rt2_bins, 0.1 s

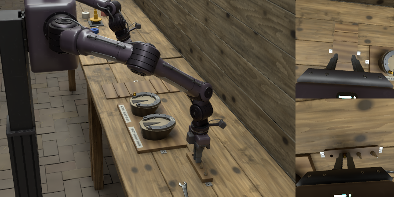R 540 -365 33, -1 0 -100, 1 -100 0, 12. L 459 348 169, 43 0 -90, 0 -100 1, 44. Camera -25 -1727 1029, 23 86 -45, 97 -25 2

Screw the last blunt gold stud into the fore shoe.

0 128 128 130 128 128 128 255 128 128 128 128 128 128 154
